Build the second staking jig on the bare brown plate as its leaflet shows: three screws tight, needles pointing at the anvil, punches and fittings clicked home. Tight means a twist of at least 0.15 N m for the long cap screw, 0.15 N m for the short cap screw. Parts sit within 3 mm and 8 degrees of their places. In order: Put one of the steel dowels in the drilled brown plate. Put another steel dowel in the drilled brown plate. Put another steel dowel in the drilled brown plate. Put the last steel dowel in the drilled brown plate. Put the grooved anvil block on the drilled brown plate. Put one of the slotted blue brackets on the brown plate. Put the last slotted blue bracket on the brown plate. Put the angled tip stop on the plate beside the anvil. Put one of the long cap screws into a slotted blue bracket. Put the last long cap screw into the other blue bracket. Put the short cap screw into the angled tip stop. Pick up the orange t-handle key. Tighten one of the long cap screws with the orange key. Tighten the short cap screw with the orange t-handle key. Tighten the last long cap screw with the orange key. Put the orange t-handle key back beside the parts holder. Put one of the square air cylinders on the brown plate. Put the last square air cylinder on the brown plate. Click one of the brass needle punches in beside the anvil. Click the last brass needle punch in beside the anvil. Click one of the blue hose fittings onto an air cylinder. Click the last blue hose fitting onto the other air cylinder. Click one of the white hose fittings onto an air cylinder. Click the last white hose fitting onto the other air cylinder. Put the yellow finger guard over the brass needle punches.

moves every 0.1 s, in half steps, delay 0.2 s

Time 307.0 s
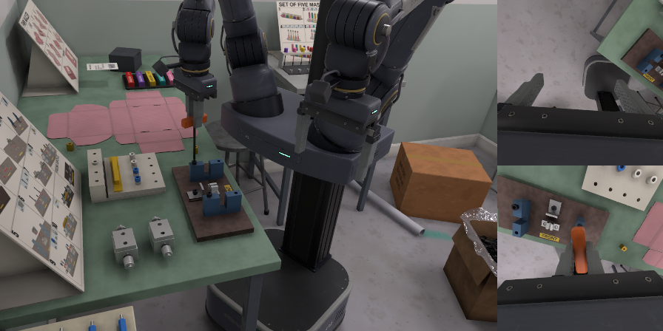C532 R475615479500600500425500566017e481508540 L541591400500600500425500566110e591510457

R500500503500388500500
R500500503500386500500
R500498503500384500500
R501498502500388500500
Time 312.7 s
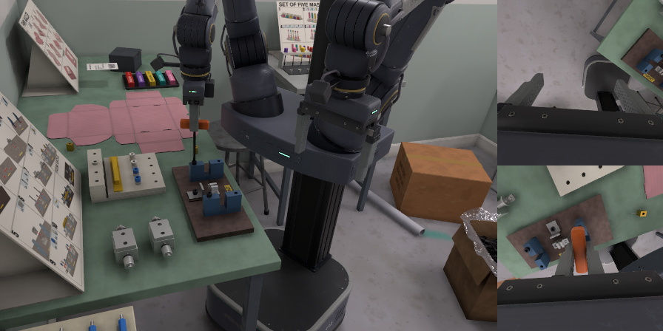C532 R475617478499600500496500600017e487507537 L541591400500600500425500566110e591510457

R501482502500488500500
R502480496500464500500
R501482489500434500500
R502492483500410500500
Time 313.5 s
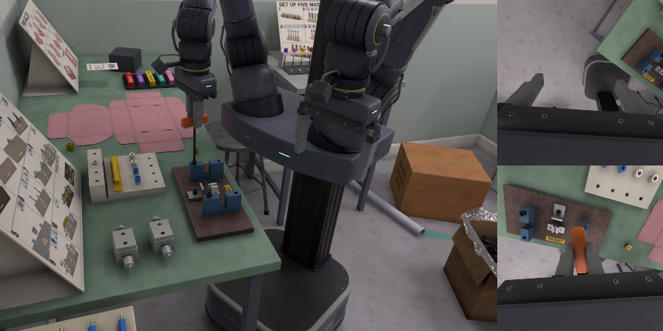C532 R475613475500600500437500578017e482508537 L541591400500600500425500566110e591510457

R503510485498394501500
R503510485500392500500
R502510483500396500500
R505510483500394500500
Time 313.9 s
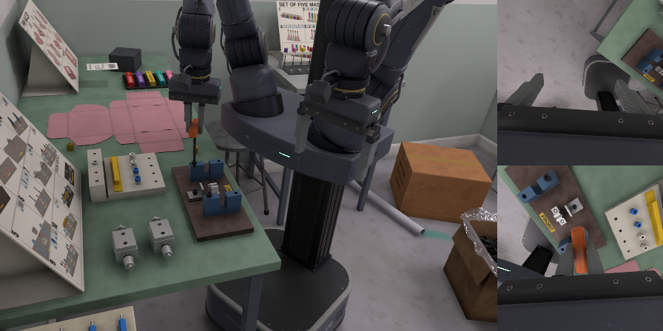C532 R476616470499600500400500508017e477511534 L541591400500600500425500566110e591510457

R505510483500394500500
R503512485498392501500
R502512483498394501500
R502514480500394500500
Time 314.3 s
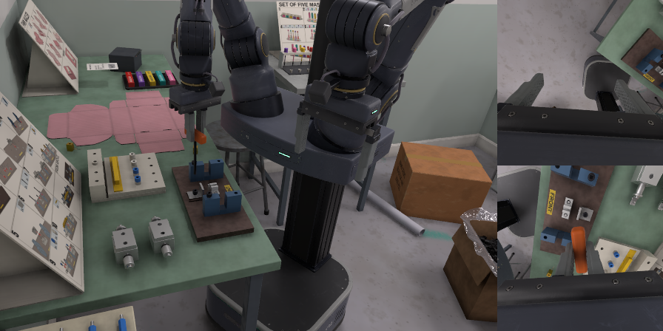C532 R477619466500600500433500426017e471515530 L541591400500600500425500566110e591510457

R504514479500396500500
R503514485500416500500
R503512490498440501500
R502508496498468501500
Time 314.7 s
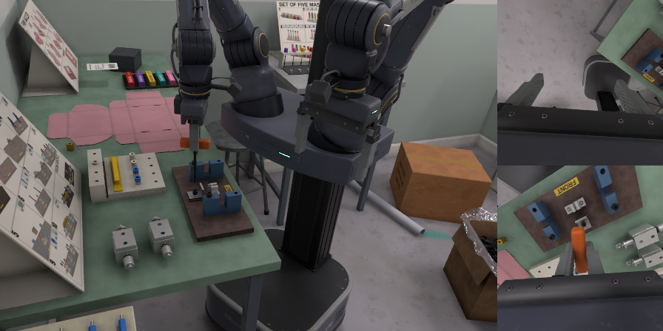C532 R477622462500600500497500400017e464520525 L541591400500600500425500566110e591510457

R501504502500490500500
R500502503
hold
hold
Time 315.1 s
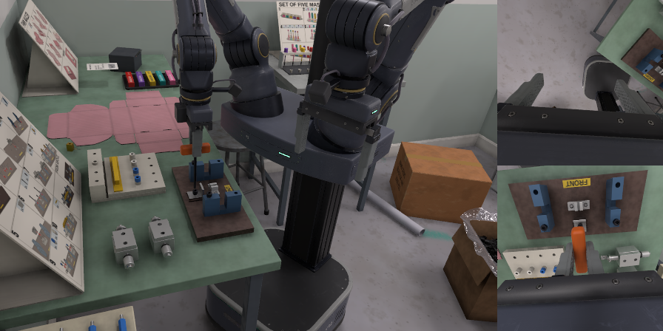C532 R478624460500600500535500406017e462522523 L541591400500600500425500566110e591510457

R501498502
hold
R502502503
R502506503
R501508502
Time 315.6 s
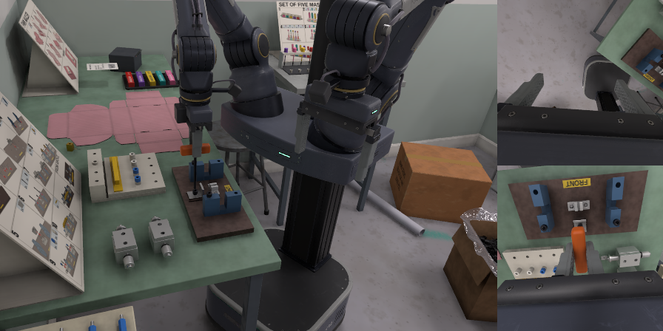C532 R478624460500600500534500406017e462522523 L541591400500600500425500566110e591510457

R501508502
R500508503
R500506503
hold
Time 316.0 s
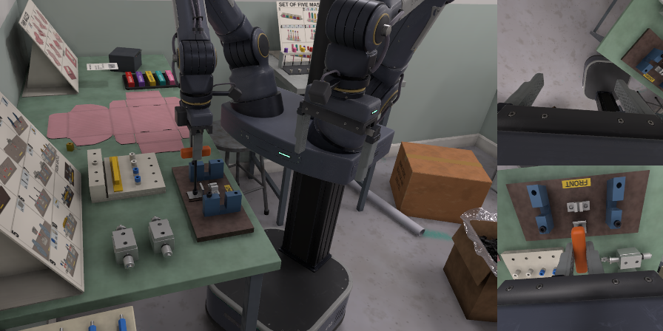C532 R478626460500600500534500406017e462523522 L541591400500600500425500566110e591510457

R500500503
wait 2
R501500502500546500500
R501500502500590500500
R501500502500604500500
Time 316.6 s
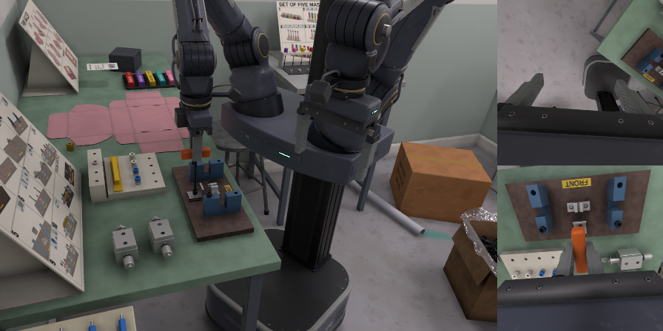C532 R478627460500600500534500406017e461523522 L541591400500600500425500566110e591510457

R501500502500606500500
R501500502500610500500
R502500503500610500500
R501500504500608500500
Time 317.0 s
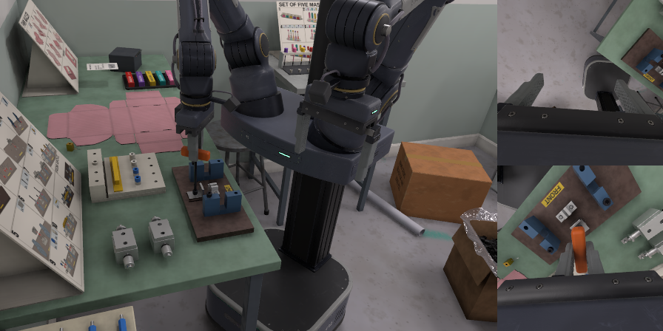C532 R478627460500600500472500404017e468520521 L541591400500600500425500566110e591510457

R500500503500608500500
R500500503502606499500
R501500502502610499500
R502500503500608500500e541492488
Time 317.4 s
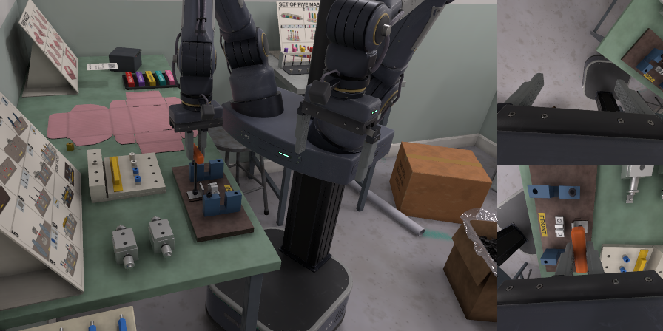C532 R478627460500600500406500465017e475517519 L541591400500600500425500566110e591510457

R502500503500606500500
R502500503500608500500
R502500503500608497500
R501500504500606497500
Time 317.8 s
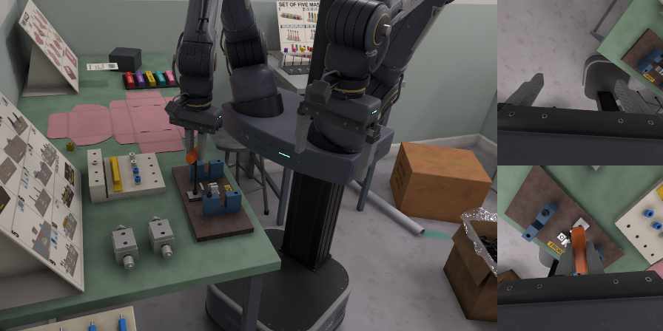C532 R478627459500600500407500536017e483515517 L541591400500600500425500566110e591510457

R502500503500608497500
R502500503500610500500
R502500503500606500500
R501500502500608497500
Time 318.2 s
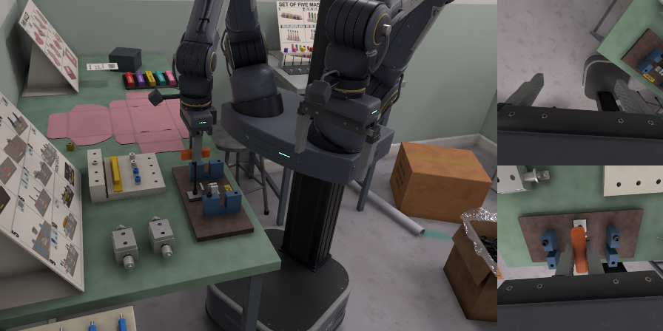C532 R478627460500600500474500597017e492515515 L541591400500600500425500566110e591510457

R501500502500606497500
R502500503500606500500
R502500503500600500500
R501496502
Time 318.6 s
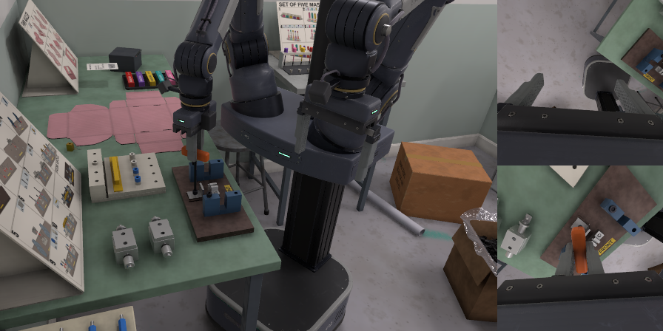C532 R478627460500600500552500585017e501515512 L541591400500600500425500566110e591510457

R501490502499504498500
R501486502499490498500
R501486502499488498500
R500492503500450500500
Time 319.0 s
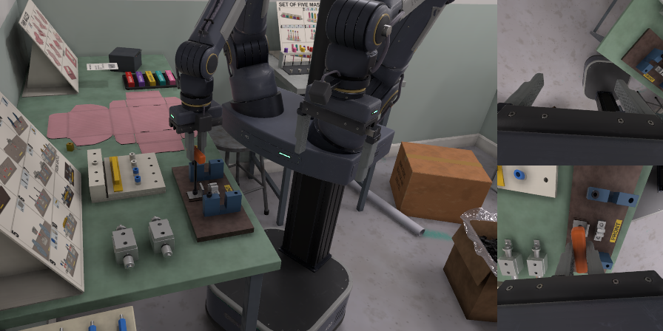C532 R478627460500600500582500557017e506516511 L541591400500600500425500566110e591510457

R500498503500408500500
R500498503500390500500
R500498503500388500500
R500498503500386500500
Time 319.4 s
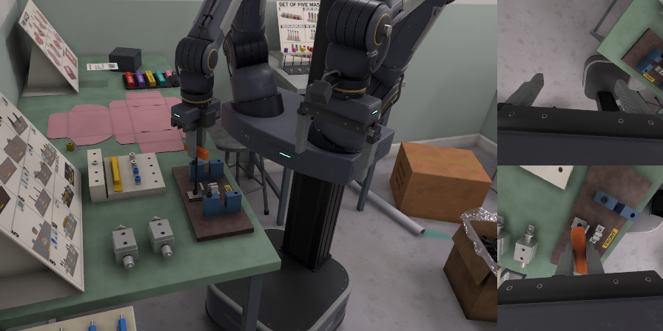C532 R478625459500600500555500584017e501514514 L541591400500600500425500566110e591510457

R500498503500384500500
R500498503500386500500
R500498503500386500500
R500500503500386500500
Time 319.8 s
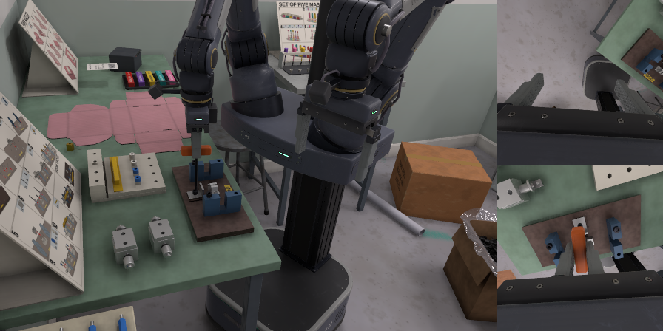C532 R478625460500600500483500598017e492514517 L541591400500600500425500566110e591510457

R500500503500384500500
R500498503500384500500
R500498503500386500500
R501498502500386500500
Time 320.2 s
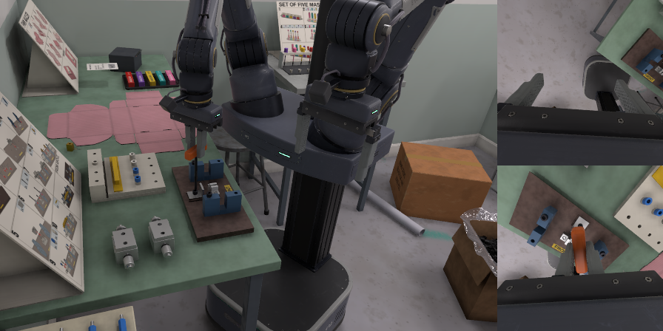C532 R478625460500600500408500540017e482515519 L541591400500600500425500566110e591510457

R501498502500388500500
R500500503500386500500
R500500503500388500500e472510504
R500500503500386500500
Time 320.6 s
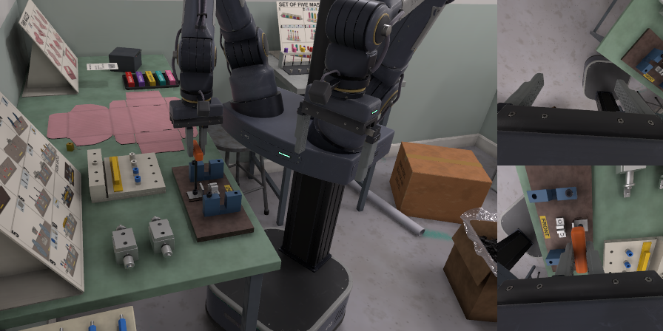C532 R478625460500600500411500455017e474517521 L541591400500600500425500566110e591510457

R501498502500384500500
R501498502500386500500
R500498503500388500500
R500498503500388500500
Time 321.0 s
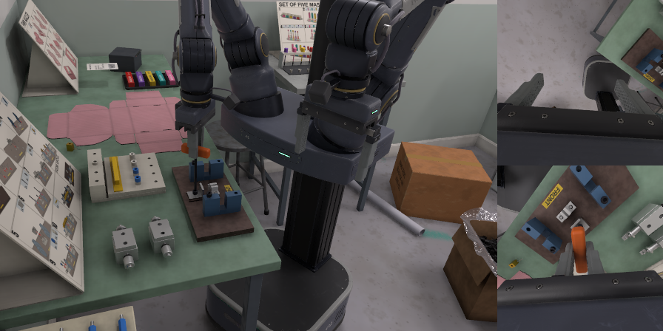C532 R478625460500600500466500406017e468520522 L541591400500600500425500566110e591510457

R500500503500388500500
R501500502499386498500
R501500502499392498500
R500500503500432500500
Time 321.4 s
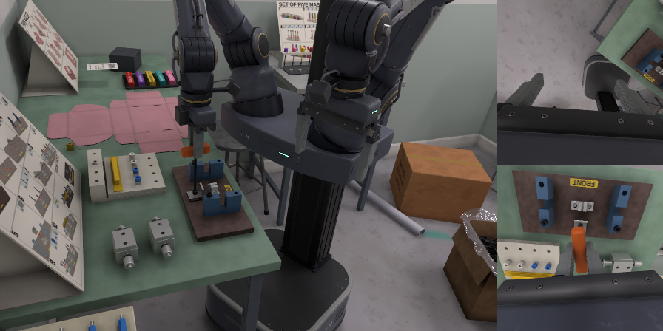C532 R478625460500600500558501419017e461523523 L541591400500600500425500566110e591510457

R500502503
R501504502
R501508502500500500500
R501508502
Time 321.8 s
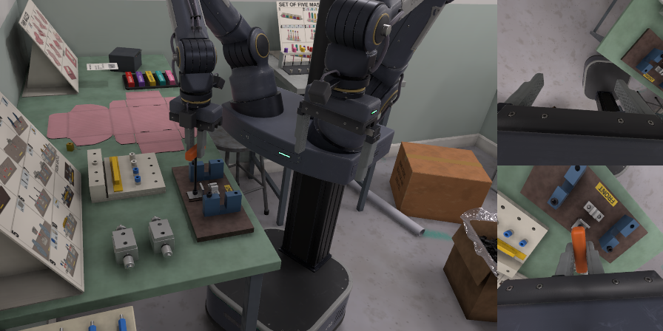C532 R478625460500600500591500459017e456526523 L541591400500600500425500566110e591510457

R502506503
hold
hold
R501500502499500498500
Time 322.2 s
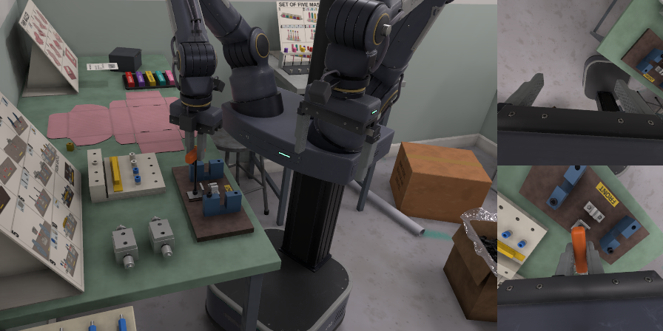C532 R478627460500600500591500459017e456527522 L541591400500600500425500566110e591510457

hold
hold
R501500502499544498500
R501500502499590498500
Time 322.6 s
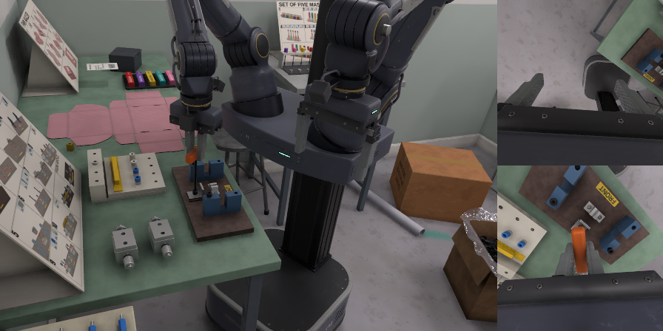C532 R478627460500600500591500459017e456527523 L541591400500600500425500566110e591510457

R501500502500608500500
R501500502500608500500
R501500502500608500500
R501500502500606500500
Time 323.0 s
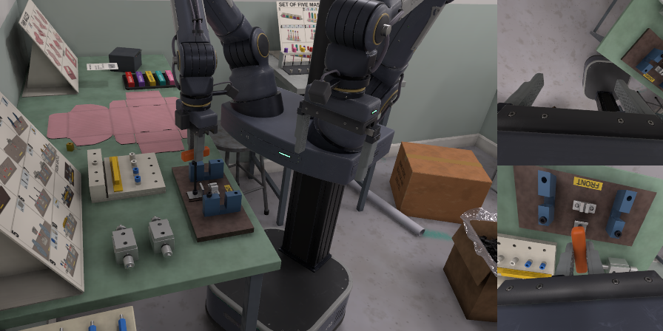C532 R478627460500600500548500412017e460524522 L541591400500600500425500566110e591510457

R500500503500608500500
R500500503499608498500
R501500504500608500500
R502500503500608500500
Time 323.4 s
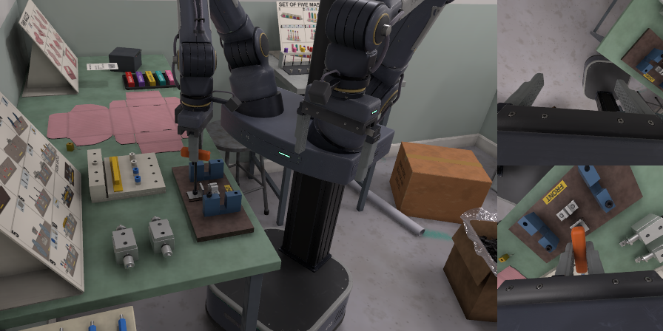C532 R478627460500600500469500405017e467521521 L541591400500600500425500566110e591510457

R501500502502606499500
R501500502502608499500
R502500503500606500500
R501500504500608500500
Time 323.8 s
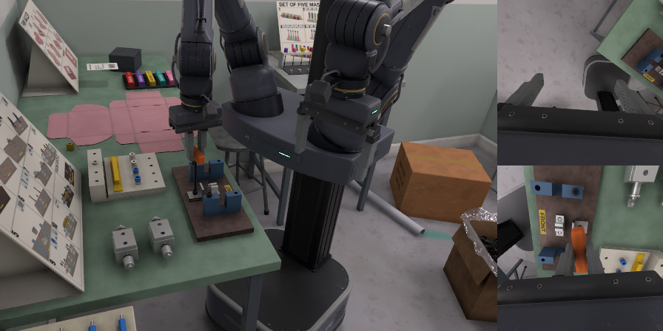C532 R478627459500600500409500458017e474518519 L541591400500600500425500566110e591510457

R501500504500608497500
R502500503500608497500e541494488
R502500503502606499500
R502500503502608499500
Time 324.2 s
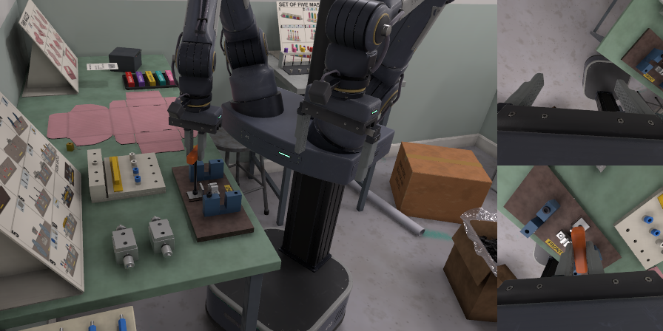C532 R478627460500600500404500528017e481516518 L541591400500600500425500566110e591510457

R502500503502606499500
R502500503502606499500
R502500503499608498500
R502500503499606498500
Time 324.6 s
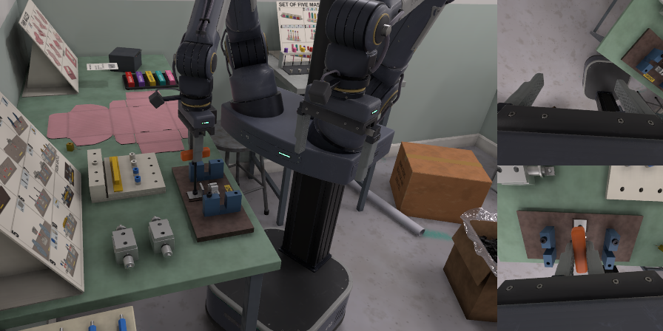C532 R478627459500600500455500589017e491515515 L541591400500600500425500566110e591510457

R502500503500606497500
R501500502502606499500
R502500503502606499500
R502500503500600500500
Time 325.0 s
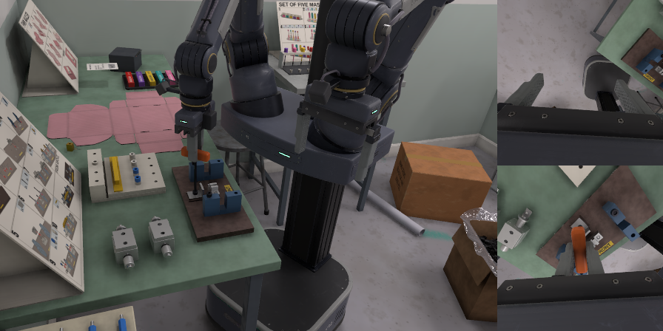C532 R478627460500600500543500590017e500515513 L541591400500600500425500566110e591510457

R502496503
R501490502499504498500
R501486502500490497500
R501486502500486497500
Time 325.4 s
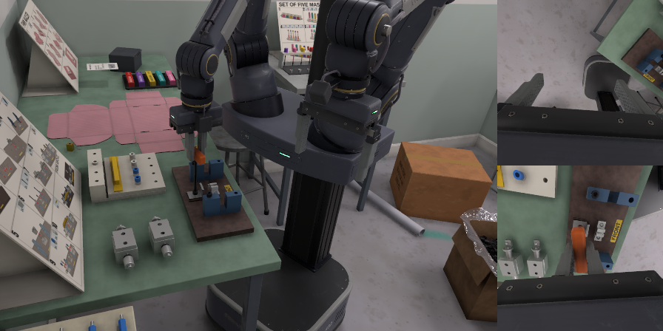C532 R478627460499600500583501555017e508516510 L541591400500600500425500566110e591510457

R500492503500450500500
R500498503498408501500
R498500504498388501500
R498498504500388500500
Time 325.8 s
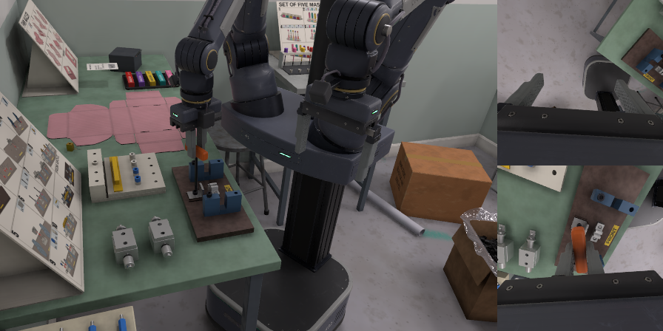C532 R478625460500600500571499570017e505515512 L541591400500600500425500566110e591510457

R500498503500384500500
R501498502500386500500
R501498502500388500500
R500498503500386500500
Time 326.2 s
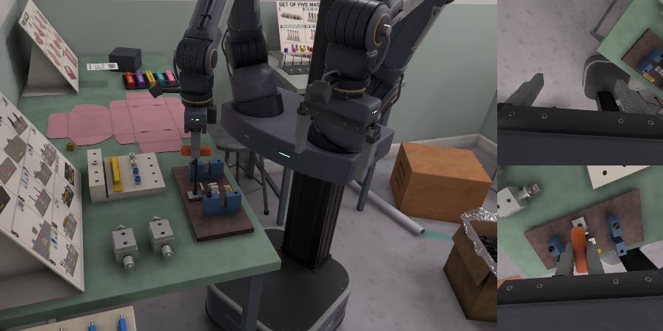C532 R478625460500600500482500598017e495514516 L541591400500600500425500566110e591510457

R500498503500386500500
R500500503500388500500
R500500503500388500500
R500498503500386500500
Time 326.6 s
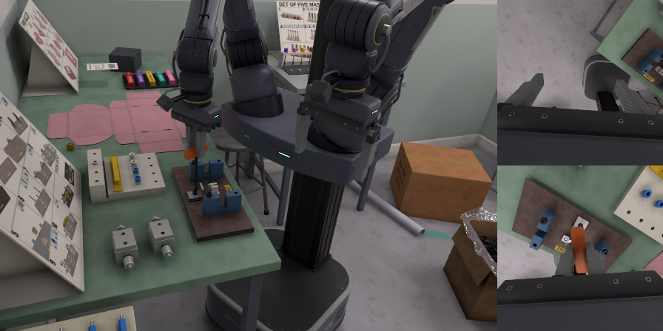C532 R478625460500600500413500550017e486514518 L541591400500600500425500566110e591510457

R500498503500386500500
R501498502500384500500
R501498502500384500500
R500500503500384500500
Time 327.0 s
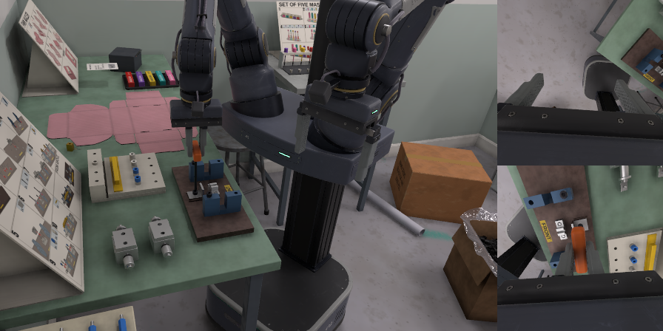C532 R478625460500600500406500466017e477516520 L541591400500600500425500566110e591510457

R500500503500388500500
R500498503500386500500
R501498502500386500500
R501498502500384500500e472514504
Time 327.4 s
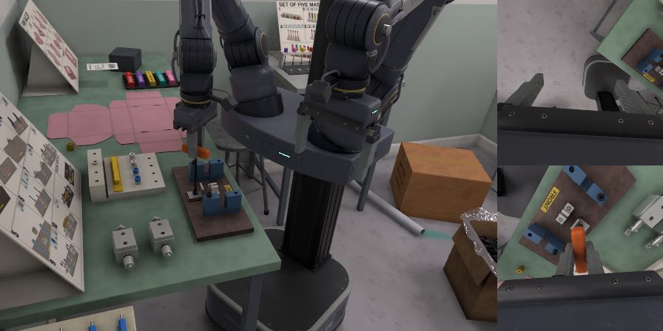C532 R478625460500600501465501406017e469519521 L541591400500600500425500566110e591510457

R501498502499386498500
R500500503499388498500
R500500503500384500500
R501500502498396501500
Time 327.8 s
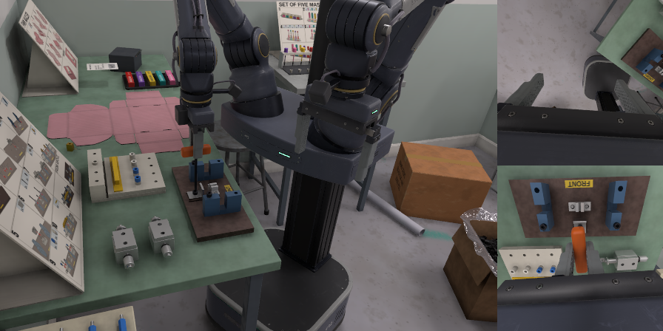C532 R478625459500600500540500408017e463522523 L541591400500600500425500566110e591510457

R501500502498434501500
R500502503500476500500
R500506503
R501508502
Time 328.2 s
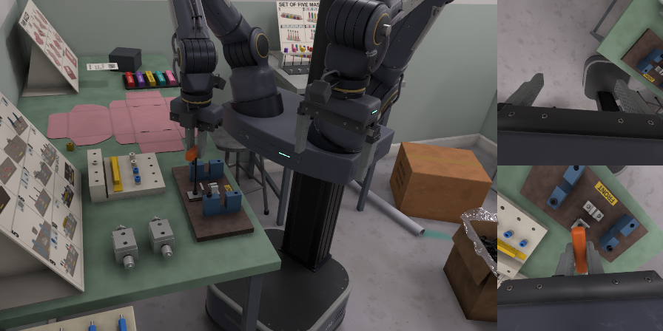C532 R478625460499600500591500459017e457526523 L541591400500600500425500566110e591510457

R501508502
R501506502
R501502502499500498500
hold
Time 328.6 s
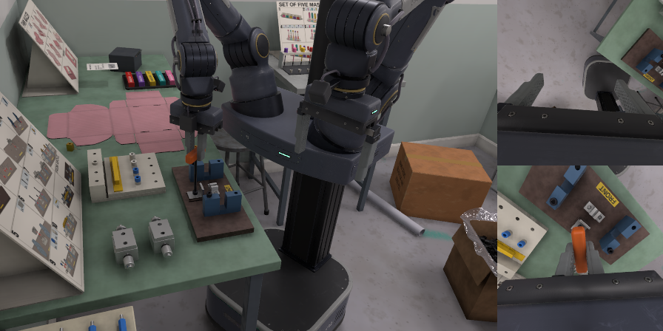C532 R478627460499600500591501459017e457527522 L541591400500600500425500566110e591510457

hold
R501500502499546498500
R501502502499592498500
R501502502500608500500
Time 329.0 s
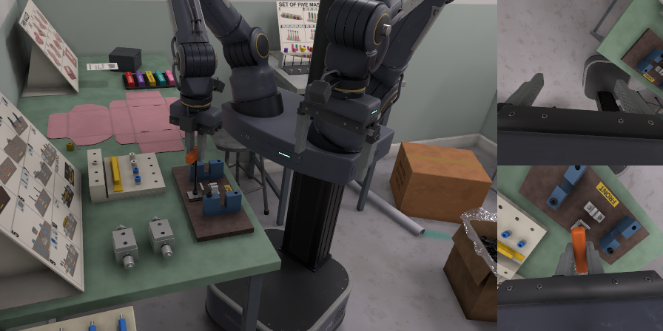C532 R478627460500600500590500455017e457527522 L541591400500600500425500566110e591510457

R501502502500608500500
R501500502500608500500
R501500504500608500500
R501500504500608500500
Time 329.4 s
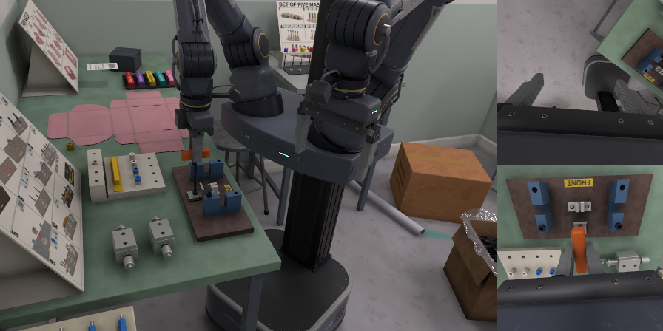C532 R478627459500600500539500408017e462523521 L541591400500600500425500566110e591510457

R500500503500608500500
R501500502500606500500
R501500502500608500500
R502500503500608500500
